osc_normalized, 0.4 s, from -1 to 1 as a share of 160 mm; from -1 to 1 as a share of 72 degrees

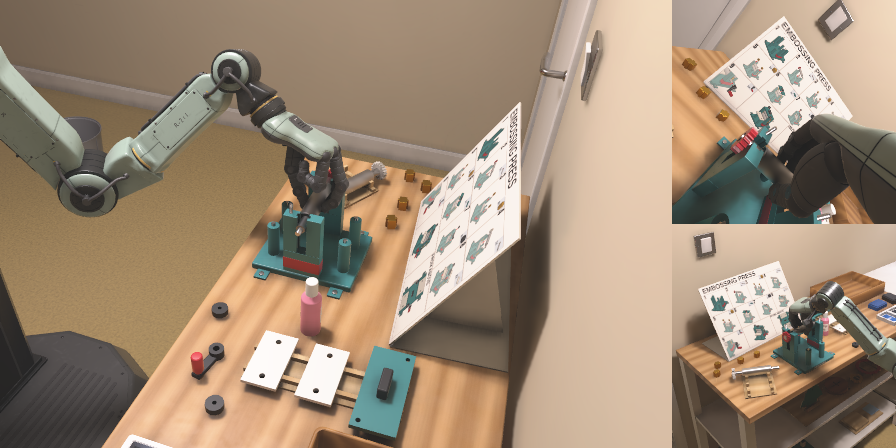R 654 194 126, 17 -24 -96, 99 3 17, 23, tips 20 35 148, 31 77 149, 8 77 150, -14 51 67. Camera 938 -666 774, -22 76 -61, 95 31 5

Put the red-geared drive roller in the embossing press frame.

[-0.001, 0.005, -0.189, 0.000, 0.000, 0.000, 0.86, -0.007, 0.001, -0.006, 0.000, 0.000, 0.000, 0.000, 0.000, 0.000, 0.000, 0.000, 0.000]
